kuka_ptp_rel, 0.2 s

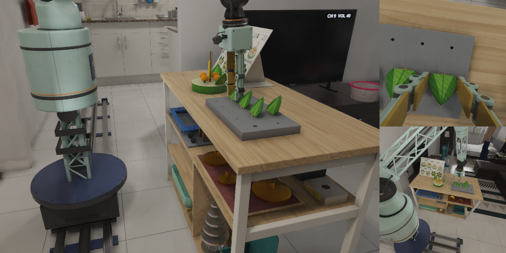R joints 37 52 104 7 21 -43, 672 -461 804, 7 0 -100, 0 100 0, 60. Torso joints 165. Camera 218 -1436 1119, 25 88 -40, 96 -27 0

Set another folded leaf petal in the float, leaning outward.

PTP_REL {A1 0.00, A2 -1.08, A3 0.13, A4 -0.29, A5 0.94, A6 0.31}
GRIP(50.0)
